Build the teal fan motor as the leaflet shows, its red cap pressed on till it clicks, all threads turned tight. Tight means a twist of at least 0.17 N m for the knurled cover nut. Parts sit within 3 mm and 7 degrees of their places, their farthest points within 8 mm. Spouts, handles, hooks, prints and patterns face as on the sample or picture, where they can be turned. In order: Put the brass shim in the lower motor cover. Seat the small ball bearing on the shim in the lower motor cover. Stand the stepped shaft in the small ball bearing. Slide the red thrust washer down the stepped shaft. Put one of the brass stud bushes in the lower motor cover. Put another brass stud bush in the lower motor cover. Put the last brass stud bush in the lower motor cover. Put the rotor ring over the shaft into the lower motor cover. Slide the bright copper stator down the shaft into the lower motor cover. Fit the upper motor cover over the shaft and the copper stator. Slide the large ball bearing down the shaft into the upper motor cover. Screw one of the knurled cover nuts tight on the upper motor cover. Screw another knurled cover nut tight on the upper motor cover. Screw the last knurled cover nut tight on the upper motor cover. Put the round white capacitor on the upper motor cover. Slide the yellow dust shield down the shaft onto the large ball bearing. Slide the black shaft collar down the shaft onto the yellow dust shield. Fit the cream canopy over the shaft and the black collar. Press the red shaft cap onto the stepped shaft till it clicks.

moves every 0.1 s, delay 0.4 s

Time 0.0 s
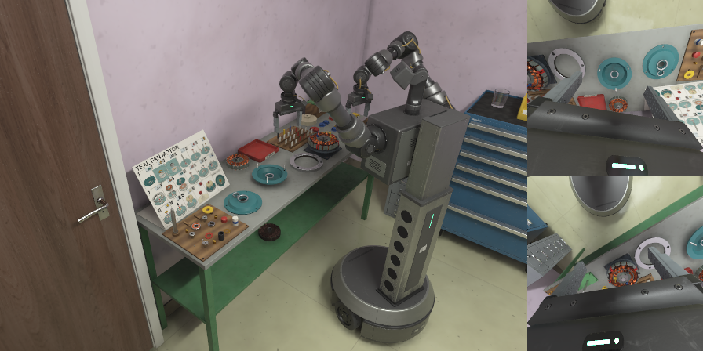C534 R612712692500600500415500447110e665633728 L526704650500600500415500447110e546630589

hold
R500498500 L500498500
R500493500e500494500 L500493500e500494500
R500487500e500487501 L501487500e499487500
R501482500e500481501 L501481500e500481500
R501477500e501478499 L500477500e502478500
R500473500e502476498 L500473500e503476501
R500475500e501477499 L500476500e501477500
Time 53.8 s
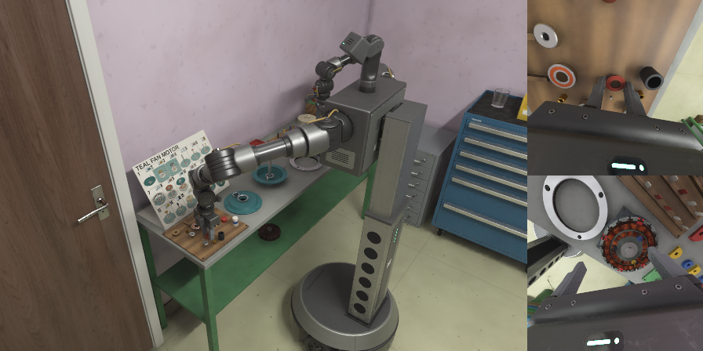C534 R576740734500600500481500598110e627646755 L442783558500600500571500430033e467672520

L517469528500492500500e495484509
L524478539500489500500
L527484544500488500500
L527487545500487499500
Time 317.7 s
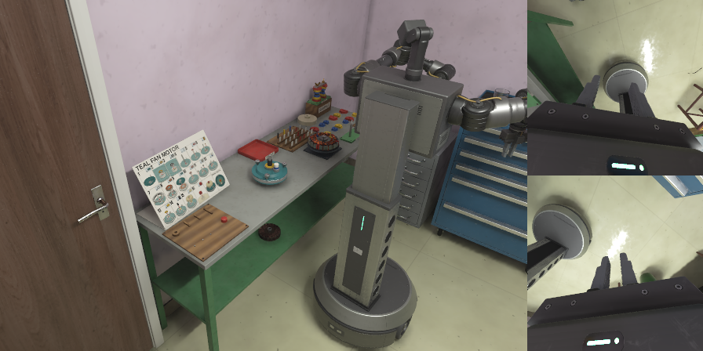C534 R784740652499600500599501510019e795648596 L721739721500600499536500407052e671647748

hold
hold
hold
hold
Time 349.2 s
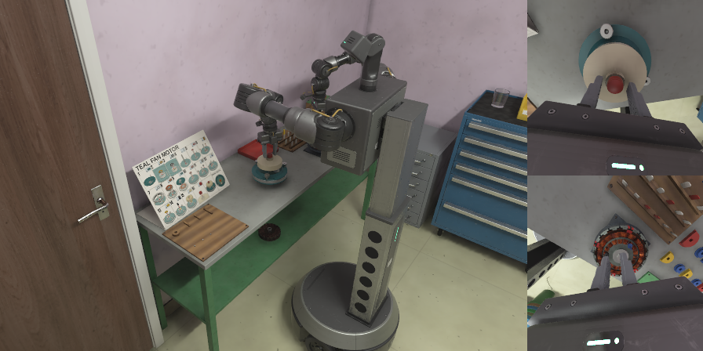C534 R571740740500600500481500598019e625648756 L506752670500600501590500544044e484656620

L500493500
L499485499
L497475494
L494469487
L487474475
L481484465
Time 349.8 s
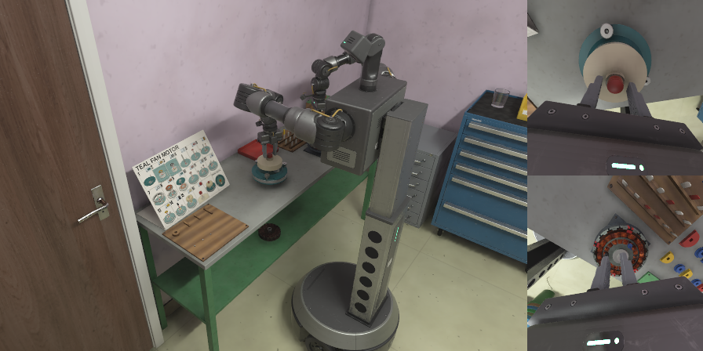C534 R571740740500600500481500598019e625648756 L506751670500600500590500544044e484655620

L477493458
L476498456e477493458
L475499454
L476499455
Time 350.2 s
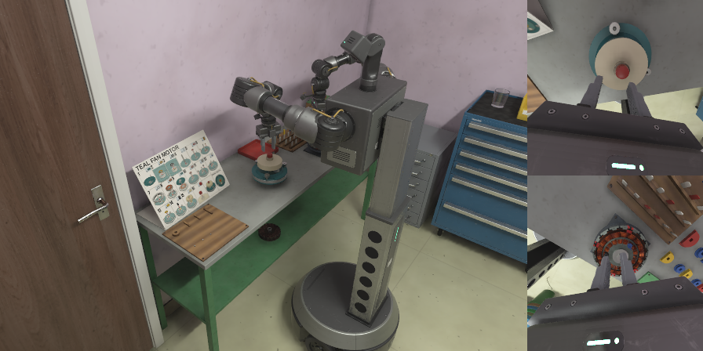C534 R571740740500600500481500598019e625648756 L504740665500600501590500544044e480647613

L476499454
L476500456
L477500458
L480499462
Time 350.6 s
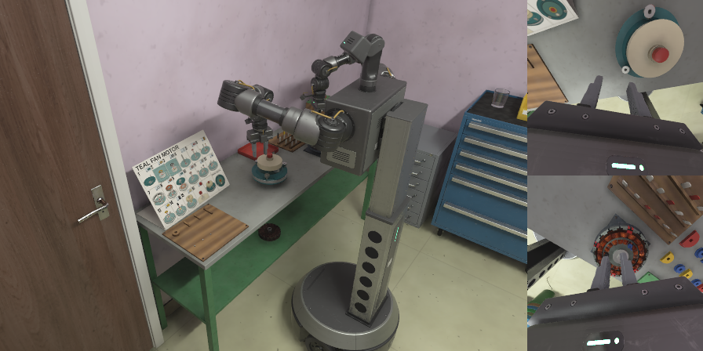C534 R571740740500600500481500598019e625648756 L494738646500600501590500544044e470644595

L485499473e496497471
L491500483
L496500492
hold
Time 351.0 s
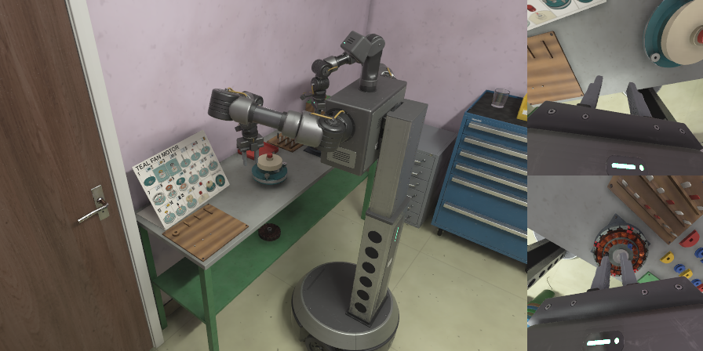C534 R571740740500600500481500598019e625648756 L483738627500600501590500544044e463644575

hold
hold
hold
hold
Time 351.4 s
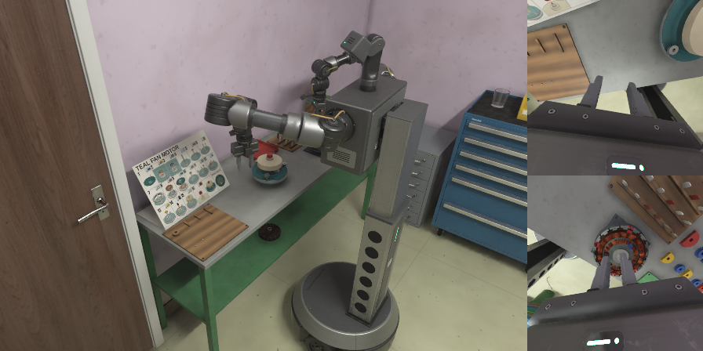C534 R571740740500600500481500598019e625648756 L479737619500600501590500544044e462644565

hold
hold
hold
hold
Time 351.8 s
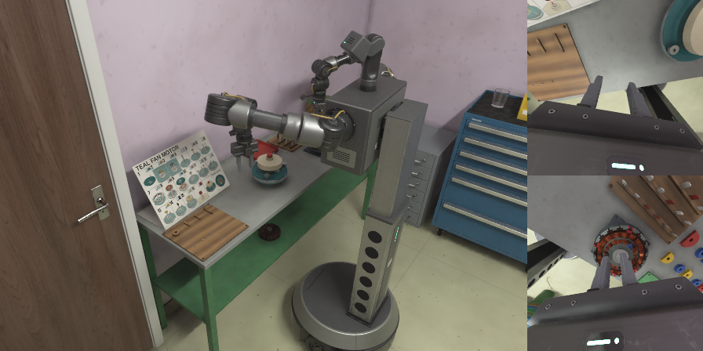C534 R571740740500600500481500598019e625648756 L479737619500600500590500544044e462644565

hold
hold
hold
hold
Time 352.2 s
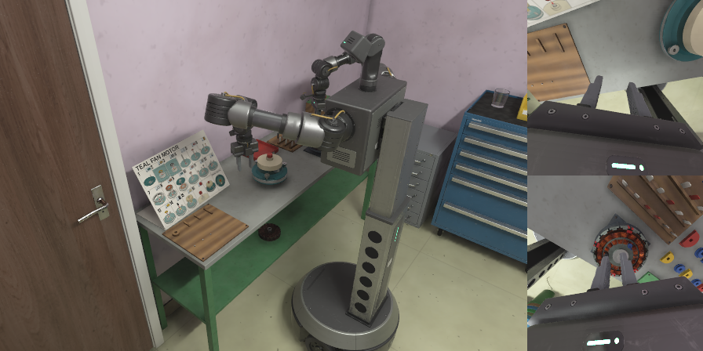C534 R571740740500600500481500598019e625648756 L479737619500600500590500544044e462644566

done
